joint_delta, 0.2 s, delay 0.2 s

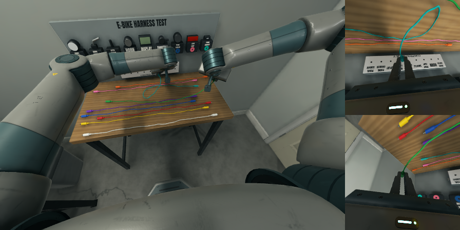R joints 112 45 -121 127 -125 93 -55, 624 -340 159, 54 -46 -71, 66 76 1, 12. L joints 88 4 -95 79 44 -86 94, 797 -35 116, 68 18 -71, -25 97 1, 12. Torso joints 689. Base. Camera 129 -15 555, 58 -10 -81, -17 -99 0

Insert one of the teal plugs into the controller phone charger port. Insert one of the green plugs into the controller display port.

R532538500578493497464488 L477422496344501654363488 B500500500
